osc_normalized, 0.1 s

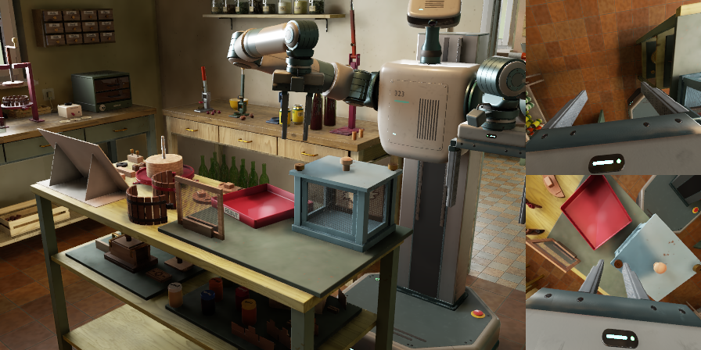R 569 -138 282, 3 -5 -100, -54 84 -6, 44. L 636 388 223, 0 0 -100, 0 -100 0, 128. Base. Camera 1662 681 611, -72 -62 -31, -65 76 -1

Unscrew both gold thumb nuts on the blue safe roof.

[0.005, 0.021, -0.023, 0.011, 0.000, -0.077, 0.31, -0.052, -0.075, 0.009, -0.001, 0.000, -0.083, -0.42, 0.000, 0.000, 0.000]
